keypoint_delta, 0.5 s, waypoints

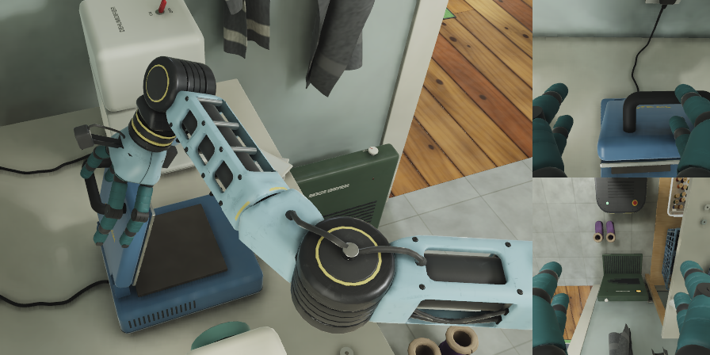R 511 444 611, 0 100 0, -93 0 -37, 112, tips 19 -66 131, 19 66 131, -19 66 131, -19 -66 131. L -198 631 530, -51 85 -14, -34 -4 94, 104, tips 19 60 131, 19 -60 131, -19 -60 131, -19 61 131. Camera 927, 3 73 68, 100 -4 0

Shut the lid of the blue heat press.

R500500500499500500499500500 L489528497499500495496499503i500500500r500500500
